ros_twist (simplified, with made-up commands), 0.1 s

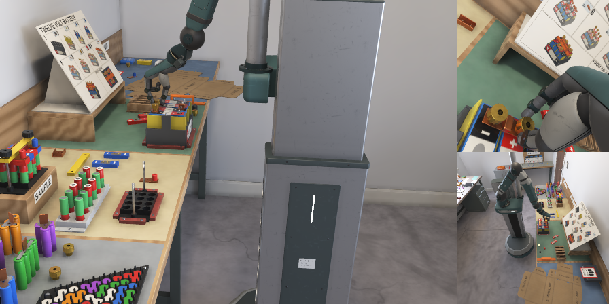R 183 479 954, 1 0 -100, 27 96 1, 7, tips 10 30 124, 20 59 126, 7 45 69. Base. Camera -1415 192 1431, 93 3 -37, 5 -100 4

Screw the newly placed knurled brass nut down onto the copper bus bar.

twist: {linear: {x: 0.000, y: 0.000, z: 0.000}, angular: {x: 0.00, y: 0.00, z: 0.00}}
gripper: {position: 0.000}
thumb: {thumb_x: 0.010, thumb_y: 0.003, thumb_z: -0.004}
index: {index_x: 0.000, index_y: 0.000, index_z: 0.000}
middle: {middle_x: 0.000, middle_y: 0.000, middle_z: 0.000}
cmd_vel: {linear: {x: 0.000, y: 0.000}, angular: {z: 0.00}}
